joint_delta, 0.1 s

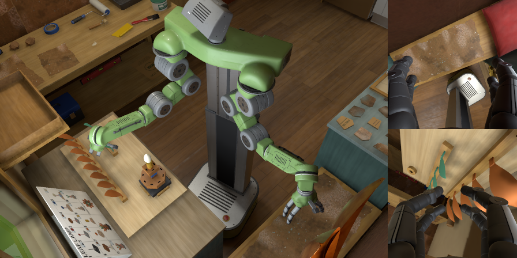R joints 17 -25 91 37 11 -125 1, 432 -445 193, -14 -51 -85, 93 24 -29, 28, tips 18 -22 147, 18 22 147, -18 22 147, -18 -22 147. L joints 65 -42 86 72 132 131 -153, 236 535 189, 9 19 -98, 77 -64 -5, 126, tips 18 74 147, 18 -74 147, -18 -74 147, -18 74 147. Torso joints 820. Base. Camera 911 535 1540, -48 -37 -80, -55 83 -6

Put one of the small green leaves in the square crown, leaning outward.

R522602432436465460533501i500500500m500500500r500499501 L500494511494500500500500 T498 B500500500
